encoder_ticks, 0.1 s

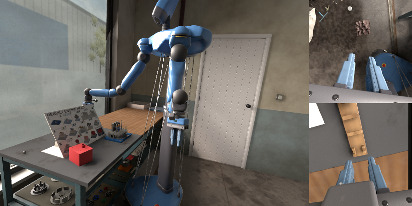R joints 40 26 63 0 -89 -72, 474 -545 124, 0 -1 -100, 54 -84 1, 30. L joints 51 -8 125 -1 -107 144, 288 471 225, 10 14 -98, 26 -96 -11, 24. Torso joints 834. Base. Camera 785 934 527, -59 -79 -17, -81 59 8
2503,2348,2762,2048,1039,1225,30,2625,1961,3467,2042,833,3686,24,834,0,0,2048

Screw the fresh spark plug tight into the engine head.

2505,2347,2764,2049,1039,1223,30,2626,1959,3469,2042,832,3685,24,834,28,21,2060
